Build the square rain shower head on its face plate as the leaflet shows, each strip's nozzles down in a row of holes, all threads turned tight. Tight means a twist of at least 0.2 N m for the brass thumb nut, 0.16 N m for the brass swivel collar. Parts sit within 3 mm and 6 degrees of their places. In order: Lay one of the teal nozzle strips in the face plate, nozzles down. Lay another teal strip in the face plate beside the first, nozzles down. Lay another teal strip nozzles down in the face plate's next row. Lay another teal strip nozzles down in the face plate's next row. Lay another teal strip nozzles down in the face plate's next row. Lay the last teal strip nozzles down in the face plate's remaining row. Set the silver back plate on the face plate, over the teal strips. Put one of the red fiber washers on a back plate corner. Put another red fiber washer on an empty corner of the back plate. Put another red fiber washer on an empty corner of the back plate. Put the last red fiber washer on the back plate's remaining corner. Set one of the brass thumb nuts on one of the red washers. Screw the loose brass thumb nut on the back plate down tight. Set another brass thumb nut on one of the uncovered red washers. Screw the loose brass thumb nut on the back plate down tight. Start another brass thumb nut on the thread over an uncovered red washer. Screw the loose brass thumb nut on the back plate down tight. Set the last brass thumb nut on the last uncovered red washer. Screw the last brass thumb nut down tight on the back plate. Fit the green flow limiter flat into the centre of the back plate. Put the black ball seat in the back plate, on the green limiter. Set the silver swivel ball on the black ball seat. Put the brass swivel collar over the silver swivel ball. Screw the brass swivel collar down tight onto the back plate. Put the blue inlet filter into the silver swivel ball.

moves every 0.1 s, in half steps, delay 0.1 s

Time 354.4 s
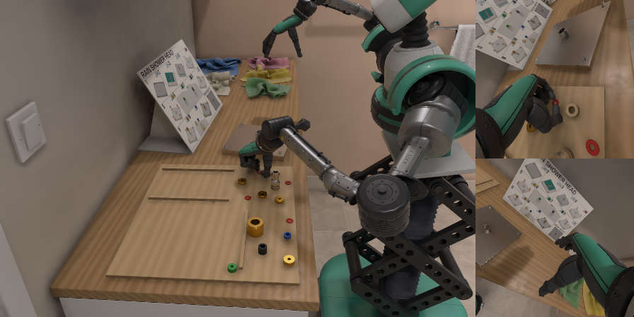C529 R535594610501600500401501511096t515488623i521606624m504606625r487607622l472604602e629576646 L509653503500600500553500415005t518468606i519440607m506456569r490460561l479460555e565615411

L500498500
L499486502500498500500m500500497r500499498l500499498e493490500
L497472505500496500500
L489456514500492500500
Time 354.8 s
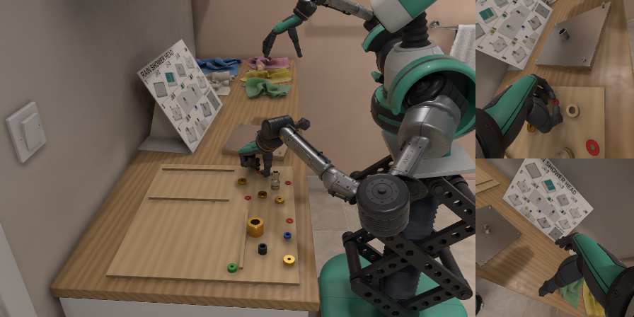C529 R535594610501600500401501511096t515488623i521606624m504606625r487607622l472604602e629576646 L509651503500600500554500416005t518468606i519440608m506456566r490460559l479460553e564613411

L479444527500488500500t500497499m500499499r500499499
L470436538498484499500
L461432549500480500500
L452444560500478500500
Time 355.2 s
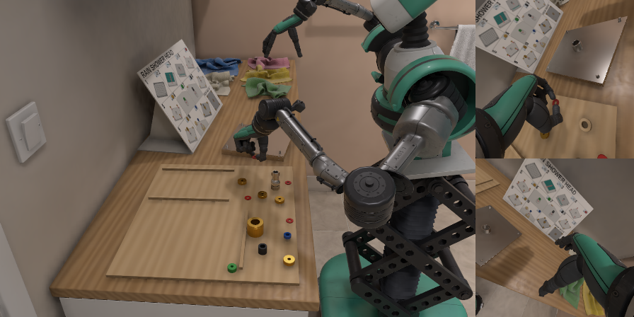C529 R535594610501600500401501511096t515488623i521606624m504606625r487607622l472604602e629576646 L504638510500600500562500422005t518468607i519440608m506455565r490459558l479459552e555612420

L447464569500478500500
L445494572500480500500
L446522570499480502500
L450542563501480503500
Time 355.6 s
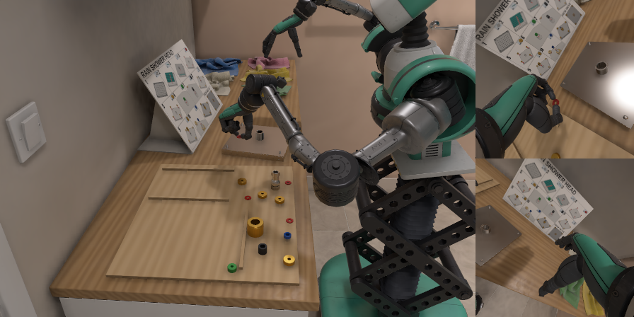C529 R535594610501600500401501511096t515488623i521606624m504606625r487607622l472604602e629576646 L492633524501600500574499433005t518468607i519440608m506455565r490459558l479459552e544612438

L457550556501480503500
L468544541501484503500
L479532527501490503500
L490518513
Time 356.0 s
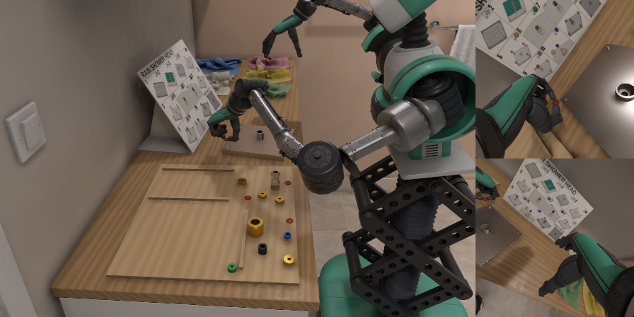C529 R535594610501600500401501511096t515488623i521606624m504606625r487607622l472604602e629576646 L483642535501600500582499443005t518468607i519440608m506455565r490459558l479459552e542615449

L496508502500498500500
hold
hold
hold
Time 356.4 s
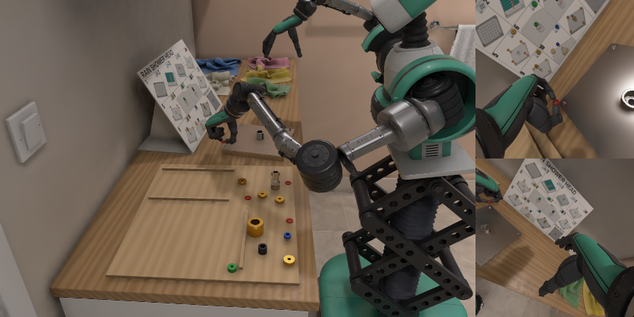C529 R535594610501600500401501511096t515488623i521606624m504606625r487607622l472604602e629576646 L482644536500600500583499444005t518468607i519440608m506455565r490459558l479459552e541615449

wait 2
L503500502
L507502504
L508504507
L508504507
L506506506
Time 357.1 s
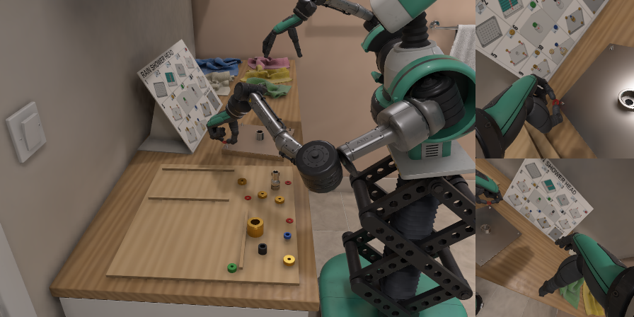C529 R535594610501600500401501511096t515488623i521606624m504606625r487607622l472604602e629576646 L484645537500600500583499444005t518468607i519440608m506455565r490459558l479459552e542615450

L504508505
L502508504
L502508501e500498496
L500510500
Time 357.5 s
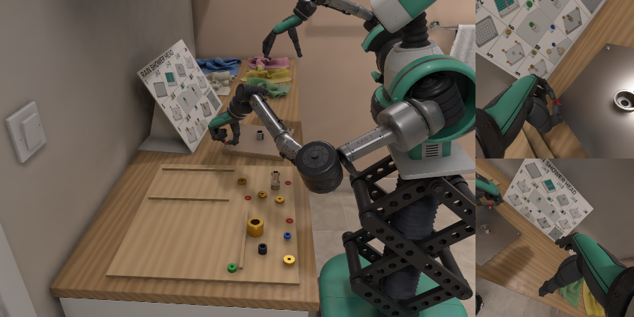C529 R535594610501600500401501511096t515488623i521606624m504606625r487607622l472604602e629576646 L484647538501600500583499444005t518468607i519440608m506455565r490459558l479459552e542616450

L500510500
L503512499
L501510498
L500510500
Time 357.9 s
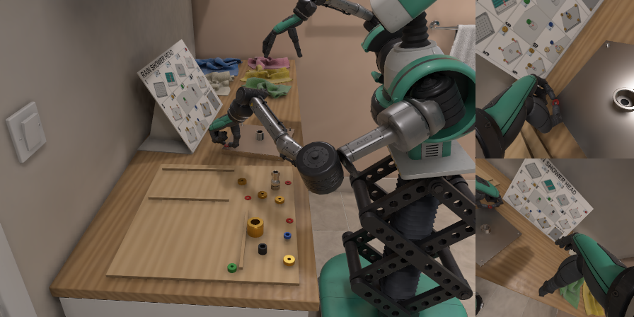C529 R535594610501600500401501511096t515488623i521606624m504606625r487607622l472604602e629576646 L485649538501600500583499444005t518468607i519440608m506455565r490459558l479459552e542617450

L500510500
L500508500
L500500500
hold
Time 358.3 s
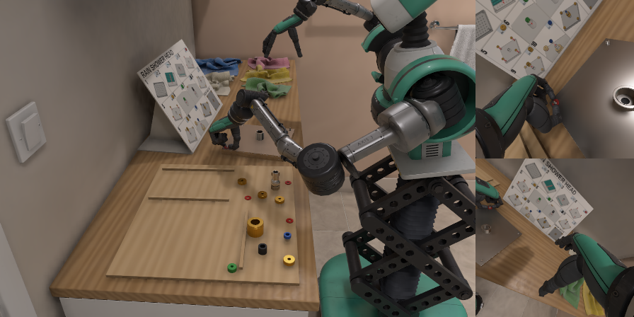C529 R535594610500600500401500511096t515488623i521606624m504606625r487607622l472604602e629576646 L484650538500600500583500444005t518468607i519440607m506455565r490459558l479459552e542617450

hold
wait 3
Lt500498499i500502499r500499500
Lt500499500i500501500r500499500
Lt500501500i500499500r500501500
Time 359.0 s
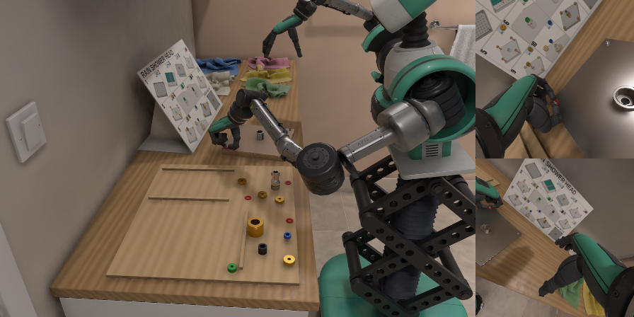C529 R535594610501600500401501511096t515488623i521606624m504606625r487607622l472604602e629576646 L484650538500600500583499444005t518468607i518440607m506455565r490458558l479459552e542617450

Lt500502500i500498500r500501500
Lt500503500i500497500
Lt500505501i500495500m500500501r500500501l500500501
Lt500505500
Lt500505500
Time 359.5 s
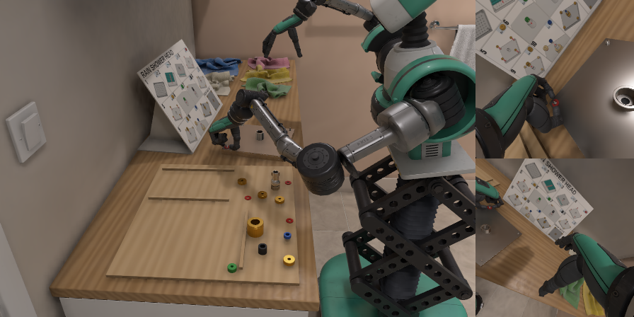C529 R535594610501600500401501511096t515488623i521606624m504606625r487607622l472604602e629576646 L484650538500600500583499444012t518473607i518435607m506455565r491459558l478459553e542617450

hold
Lt499499500i499499500m500501503r500500502l500500502
L500492500l500501502
L500478500t500498500
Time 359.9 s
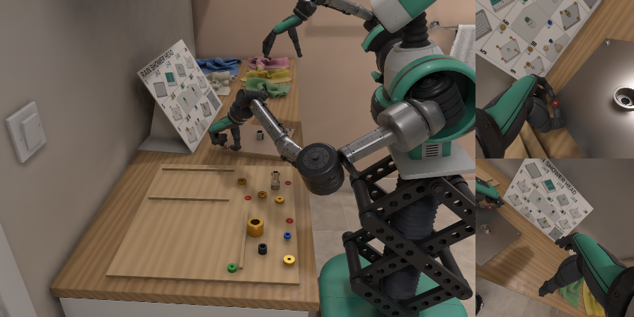C529 R535594610501600500401501511096t515488623i521606624m504606625r487607622l472604602e629576646 L484650538501600499583499444014t518474607i518434607m506456567r491459560l478459554e542617450

L500472500m500500503r500500502l500500502
Lt500499500m500500504l500500502
L503494499m500500504r500500502
Lm500500503r499500502l500500502
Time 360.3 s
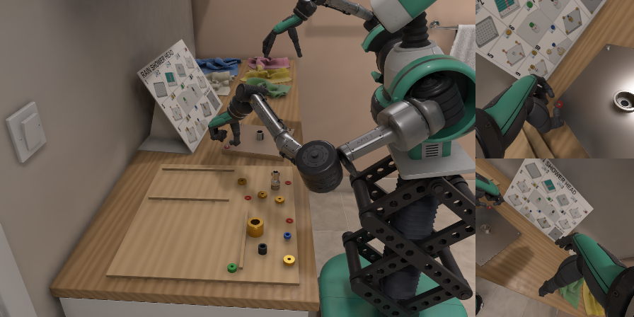C529 R535594610501600500401501511096t515488623i521606624m504606625r487607622l472604602e629576646 L485646538500600500583499444013t517473607i518434607m506457572r491459562l478460557e542615450

L500500500m500500502
L500494493t500501499i500499500r500500502
L504474477500502500500m500500501r500500502l501500501
L508454456500504500500t500501500
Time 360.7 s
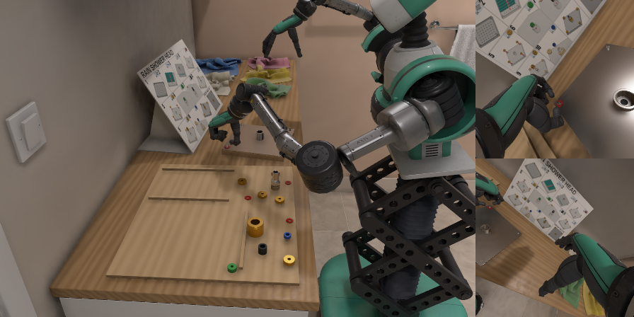C529 R535594610501600500401501511096t515488623i521606624m504606625r487607622l472604602e629576646 L485644536500600500582499443013t517473606i518433607m506457574r490459565l478460558e542615448

L513440436500506500500r500501501
L519436422500508500500r500501501l500501501
L519440414500508500500
L521450407501508498500
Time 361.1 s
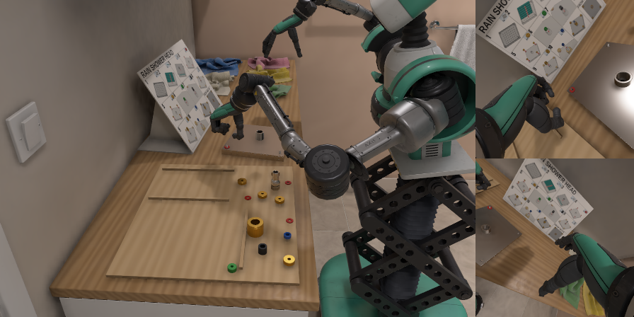C529 R535594610501600500401501511096t515488623i521606624m504606625r487607622l472604602e629576646 L488630520499600500579501439014t517474607i518433607m506457574r490460566l478461559e545611434

L522466401499508497500e539478416
L522486397498508499500
L523506395500508500500
L524526398501508498500
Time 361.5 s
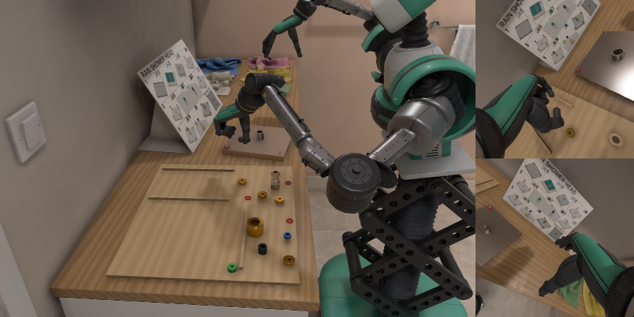C529 R535594610501600499401501511096t515488623i521606624m504606625r487607622l472604602e629576646 L493626501499600500576501435014t517474607i518433607m506457574r490460566l478461560e552608421

L521544403499508497500
L519556411499508497500
L518564420501508498500
L515562432500508500500
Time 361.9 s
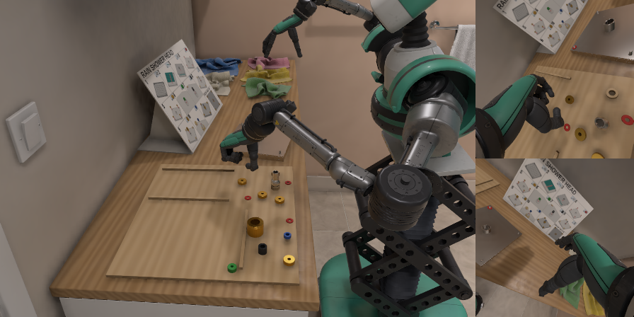C529 R535594610501600499401501511096t515488623i521606624m504606625r487607622l472604602e629576646 L498636481500600500572500431014t517474607i518433607m506457574r490460566l478461560e569605404

L512550449
L507532469500502500500
L504514486
hold
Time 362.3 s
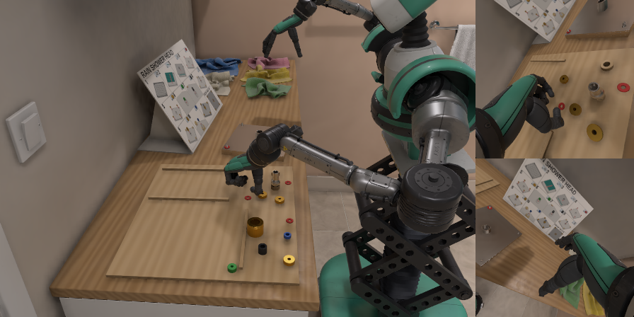C529 R535594610501600500401501511096t515488623i521606624m504606625r487607622l472604602e629576646 L500646471500600501570501428014t517474607i518433607m506457574r490460566l478461560e579601398

hold
hold
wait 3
L500514500
L501526498500502500500
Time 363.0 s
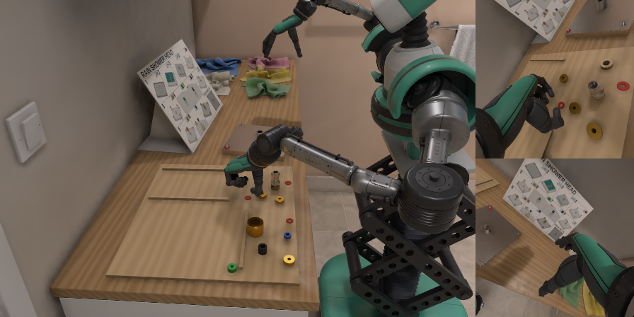C529 R535594610501600500401501511096t515488623i521606624m504606625r487607622l472604602e629576646 L500647471500600500570500428014t517474607i518433607m506457574r490460566l478461560e580601398

L501522498
L500514500
L502510501
L502510501
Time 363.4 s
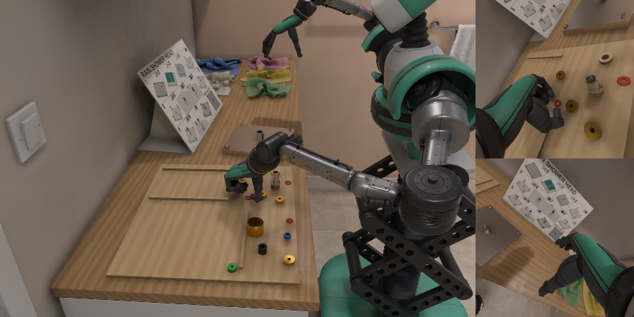C529 R535594610501600500401501511096t515488623i521606624m504606625r487607622l472604602e629576646 L500651471500600500569500428014t517474607i518433607m506457574r490460566l478461560e580602398

L500510500
L500510500
hold
hold
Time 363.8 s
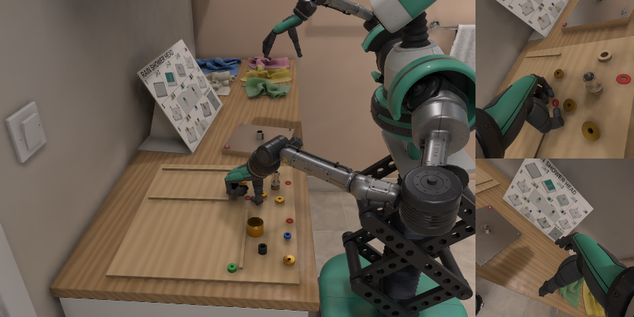C529 R535594610501600500401501511096t515488623i521606624m504606625r487607622l472604602e629576646 L500653471500600500569500428014t517474606i518433607m506457574r490460566l478461560e580603398

L500502500t500497500i500502500
Lt500495500i500505500
hold
Li500504500
Li500505500
Lt500498500
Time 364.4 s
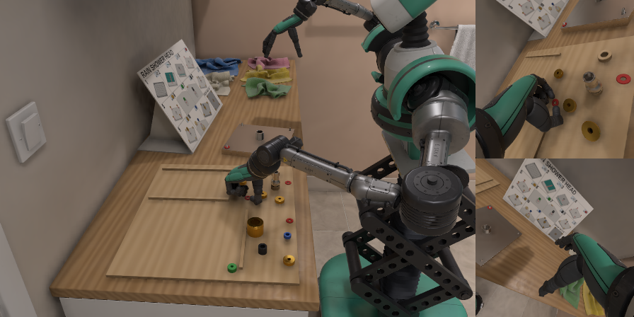C529 R535594610501600500401501511096t515488623i521606624m504606625r487607622l472604602e629576646 L500653471500600500569500428007t517470606i518438607m506457574r490460566l478461560e580603398

Lt500497500i500505500
Lt500497500i500505500
L501502498t500500499i500501500
Lt501498498i501502498m500500499r500500498l501500499
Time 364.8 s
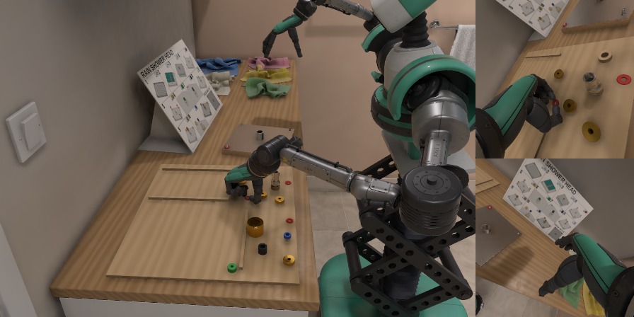C529 R535594610501600500401501511096t515488623i521606624m504606625r487607622l472604602e629576646 L500652471500600501569501428005t517469607i518440608m506457574r490460566l478461560e580603398

Lt501497498i501503498m500500497r500500497l501500497
Lt501496499i501504499
Lt500497499m500500497r500500497l501500497
Lm500500497r500500497l501500497
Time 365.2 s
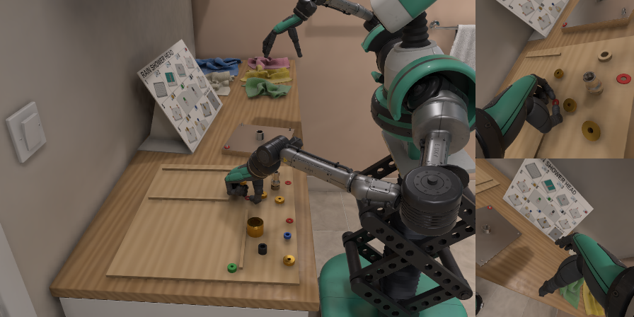C529 R535594610501600500401501511096t515488623i521606624m504606625r487607622l472604602e629576646 L500653471500600500569501428004t518468606i519440608m506457571r490460563l479461557e580603398

Lm500500497
L502500501i500504498m500500497r500500497l500499498
L502488504
L505472510498498499500m500500497r500499498l500499499
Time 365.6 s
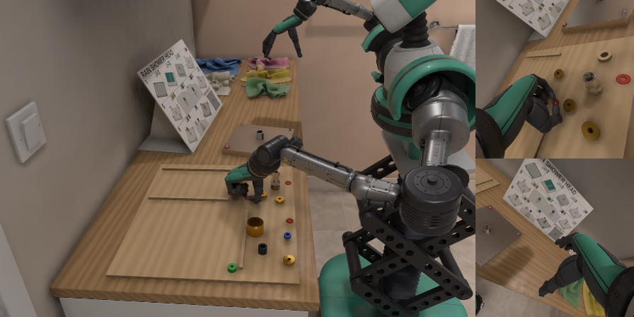C529 R535594610501600500401501511096t515488623i521606624m504606625r487607622l472604602e629576646 L500652471500600500569500428004t518468607i518440608m506456567r490460559l479460554e580603398

L512452523500496500500
L520438540500494500500m500499498r500499499l500499499
L527430556500492500500
L530428567500492500500e462506521
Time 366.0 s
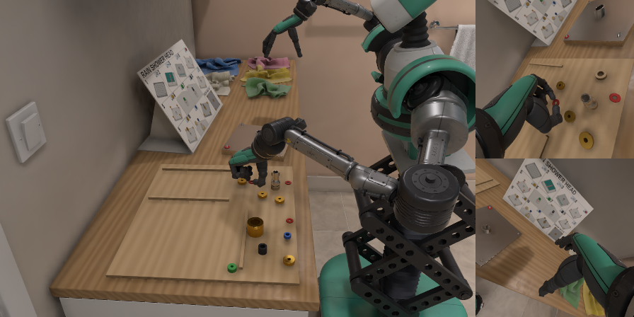C529 R535594610501600500401501511096t515488623i521606624m504606625r487607622l472604602e629576646 L504639479500600500572500431005t518468607i518440608m506456565r490459558l479459553e576603399

L533434573500492500500r499499499
L536444580500492500500
L541464587498492499500
L543486591498492499500
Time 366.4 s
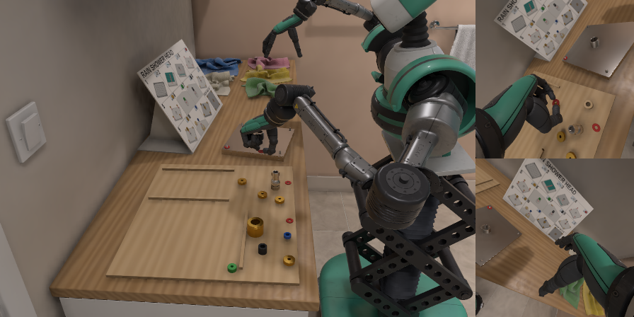C529 R535594610501600500401501511096t515488623i521606624m504606625r487607622l472604602e629576646 L512628497500600500577500436005t518468607i518440608m506456565r490459558l478459553e564607408

L543516591500492500500
L541540587500492500500
L535556577500492500500
L531562565502492501500
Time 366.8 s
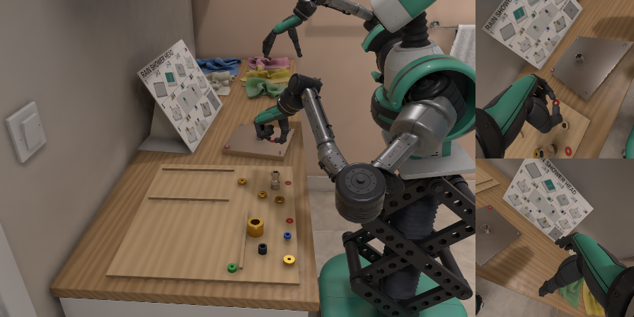C529 R535594610501600500401501511096t515488623i521606624m504606625r487607622l472604602e629576646 L519633514500600499580500440005t518468607i518440608m506456565r490459558l478459553e556613419

L523554547503494499500
L516540531500496500500e497518521
L508522514500498500500e497506510
L502506504
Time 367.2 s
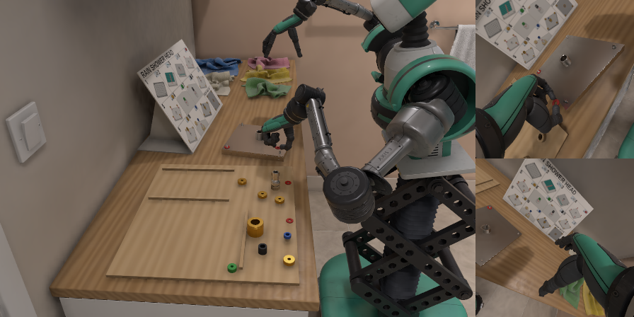C529 R535594610501600500401501511096t515488623i521606624m504606625r487607622l472604602e629576646 L524644524500600500583500444005t518468607i518440608m506456565r490459558l478459553e554620428

hold
hold
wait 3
L502500501
L504502505
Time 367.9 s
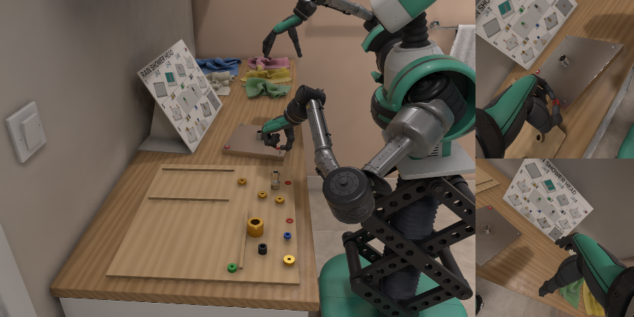C529 R535594610501600500401501511096t515488623i521606624m504606625r487607622l472604602e629576646 L524644523500600500583500444005t518468607i518440608m506456565r490459558l478459553e554620428

L505504508
L505504508
L505504508
L505504508
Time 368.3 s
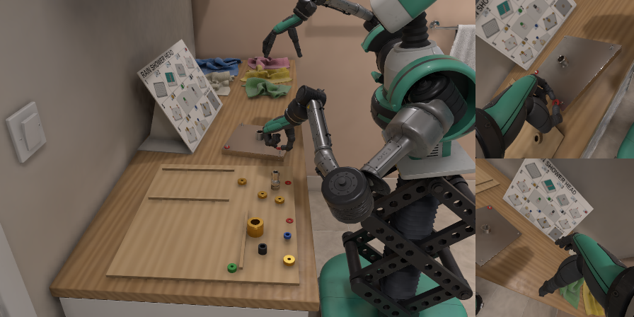C529 R535594610501600500401501511096t515488623i521606624m504606625r487607622l472604602e629576646 L525645525500600500583500444005t518468607i518440608m506456565r490459558l478459553e553621429

L503506507
L502508504
L502508501
L500508500
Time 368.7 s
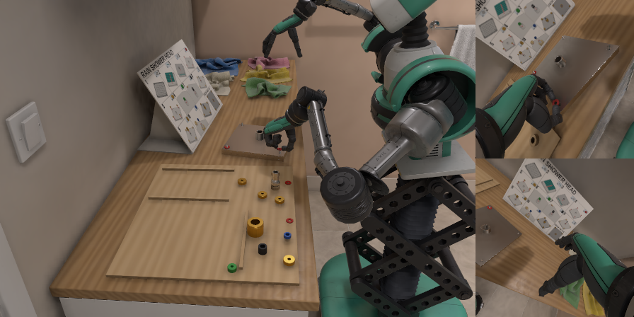C529 R535594610501600500401501511096t515488623i521606624m504606625r487607622l472604602e629576646 L525647526500600500583500444005t518468607i518440608m506456565r490459558l478459553e553622430

L500510500
L500510500
L500510500
L500510500
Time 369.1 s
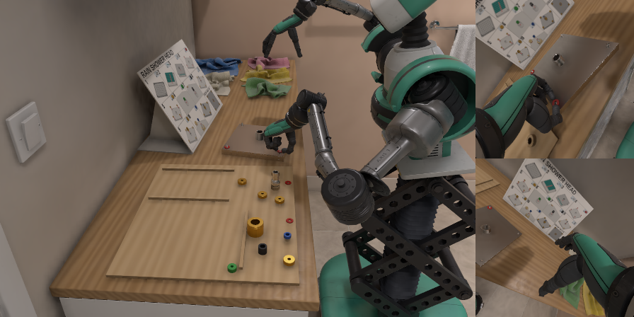C529 R535594610501600500401501511096t515488623i521606624m504606625r487607622l472604602e629576646 L525649526500600500583500444005t518468607i518440608m506456565r490459558l478459553e554623430

L500510500
L500508500
L500500500
hold
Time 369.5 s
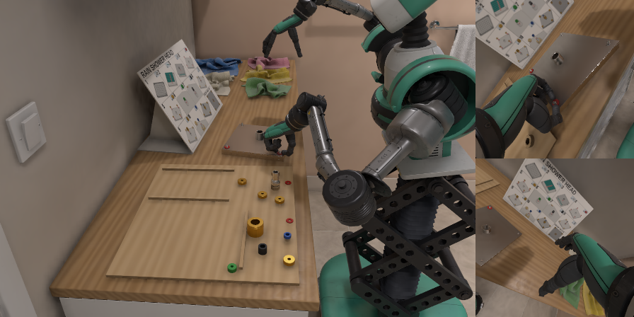C529 R535594609500600500401501511096t515488623i521606624m504606625r487607622l472604602e629576646 L525650526500600500583500444005t518468606i518440608m506456565r490459558l478459553e554623430

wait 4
Lr500499500
Lt500499499i500501499
Lt500501500i500499500r500501500
Lr500501500
Lt500503500i500498500
Lt500503500i500497500
Lt500504500i499494500m500501502r500500502l500500502
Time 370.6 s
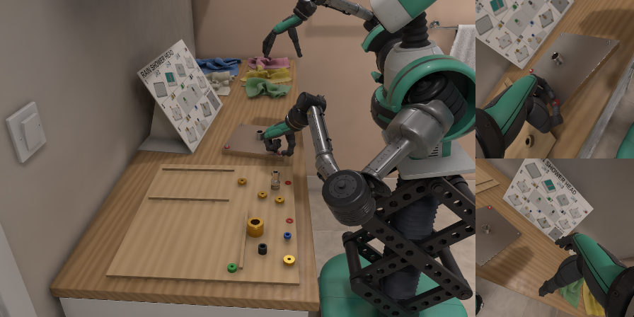C529 R535594610501600500401501511096t515488623i521606624m504606625r487607622l472604602e629576646 L525650526500600500583500444009t518470606i518438607m506456565r490459558l478459553e554623430

L501498498m500501505
Lm500501507r500499504l501503503
Lm500500506r500500504l501502503
L500498500m500500504l500500503
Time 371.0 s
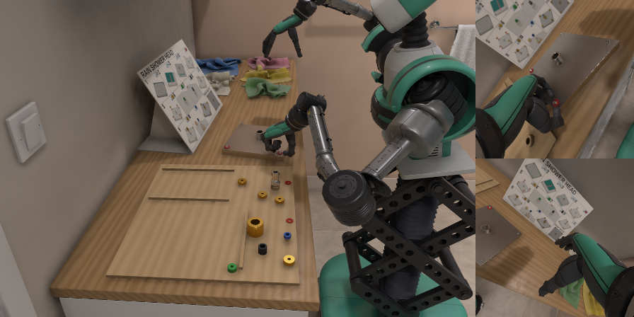C529 R535594610501600500401501511096t515488623i521606624m504606625r487607622l472604602e629576646 L525650526500600500583500444013t518473607i517433608m506457571r490459561l479461555e554623430

L500486500r500500502l500499503
L500472500m500500502r500500502l500500502
L502478501r500500502
hold
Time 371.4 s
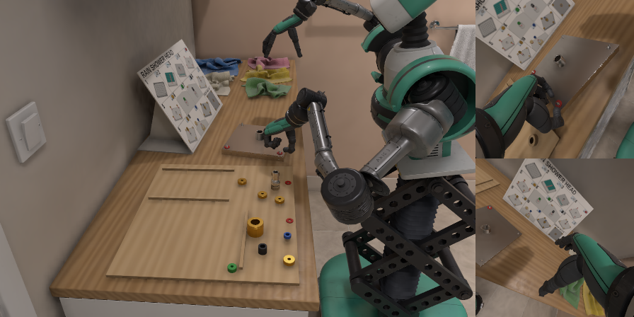C529 R535594610501600500401501511096t515488623i521606624m504606625r487607622l472604602e629576646 L525646526500600500583500444013t518473607i517433608m506457574r490459565l478461559e553622430

L500498500r500501501l501500501
Lr500501501
hold
L500490493500508500500
L500480484500516500500
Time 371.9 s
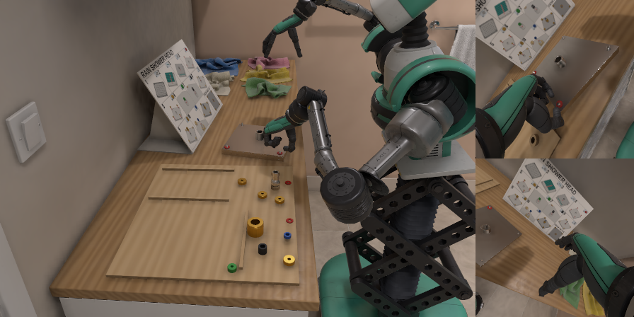C529 R535594610501600500401501511096t515488623i521606624m504606625r487607622l472604602e629576646 L525645526500600500581500442013t518473607i517433608m506457574r490460566l479461560e553621429

L500474472500524500500
L501470463500530500500
L503468460500534500500
L504470458500534500500
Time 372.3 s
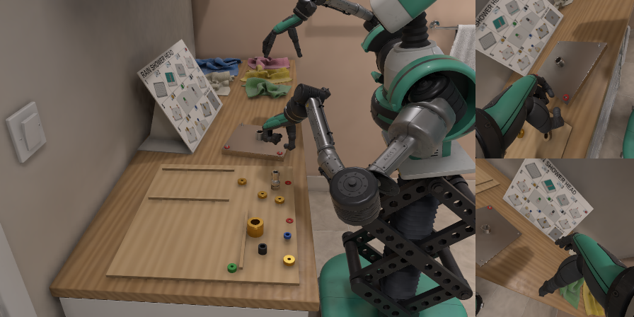C529 R535594610501600500401501511096t515488623i521606624m504606625r487607622l472604602e629576646 L526639518500600500567500426013t518473607i517433608m506457574r490460566l479461560e557616420

L503476455500534500500
L503482453500534500500
L502490450500534500500
L503500448501534498500
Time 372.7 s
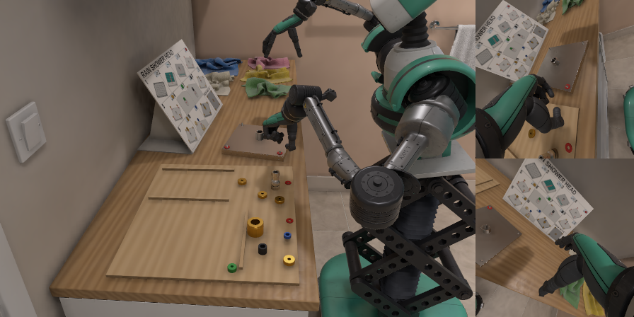C529 R535594610501600500401501511096t515488623i521606624m504606625r487607622l472604602e629576646 L526635508499600500546500411013t518473607i517433608m506457574r490460566l479461560e564609410

L503510448501534498500
L502516450500534500500
L503522455500534500500
L501526459500534500500
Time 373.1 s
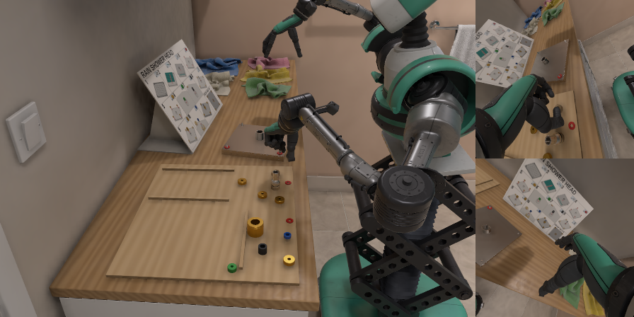C529 R535594610501600500401501511096t515488623i521606624m504606625r487607622l472604602e629576646 L527638498500600501521501402013t518473607i517433608m506457574r490460566l479461560e572605402

L502530462498534499500
L503532464498532499500
L501528471500526500500
L500518481500518500500
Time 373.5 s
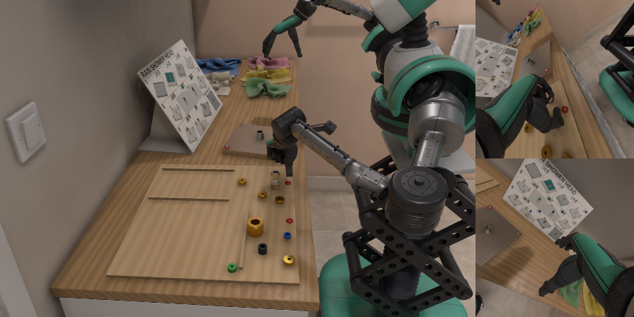C529 R535594610501600500401501511096t515488623i521606624m504606625r487607622l472604602e629576646 L528644490500600500500500400013t518473607i517433608m506457574r490460566l479461560e575604401

L501510491500510500500
hold
hold
L500498500
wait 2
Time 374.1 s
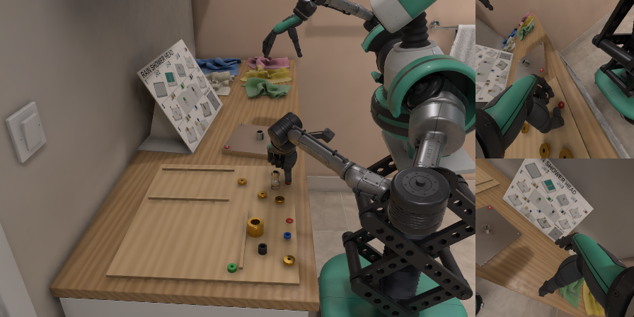C529 R535594610501600500401501511096t515488623i521606624m504606625r487607622l472604602e629576646 L528646489500600500494500400013t518473607i517433608m506457574r490460566l479461560e576605400

hold
L500512500
L501524498
L501524498498500499500
L500516500
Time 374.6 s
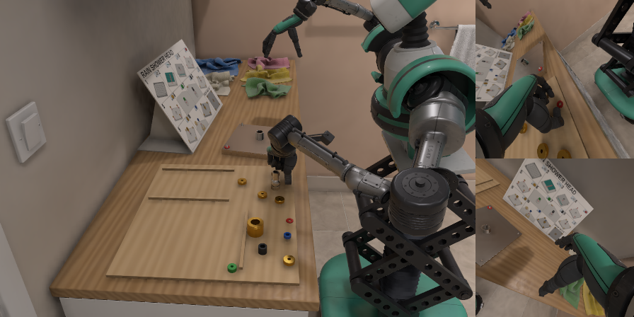C529 R535594610501600500401501511096t515488623i521606624m504606625r487607622l472604602e629576646 L528649488500600500494500400013t518473607i517433608m506457574r490460566l479461560e576606401

L502512501
L502510501
L500508500
L500508500
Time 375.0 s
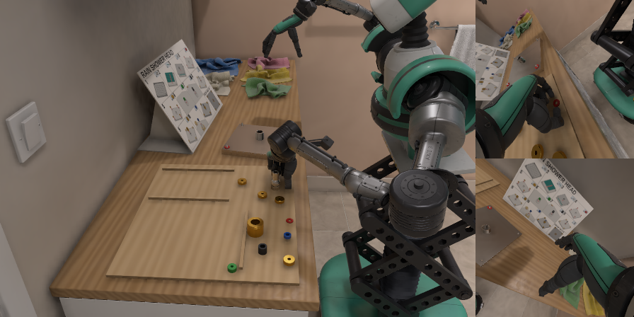C529 R535594610501600500401501511096t515488623i521606624m504606625r487607622l472604602e629576646 L528652489500600500494500400013t518473607i517433608m506457574r490460566l479461560e576606401

L501506498
hold
hold
L500500500t500497500i500502500
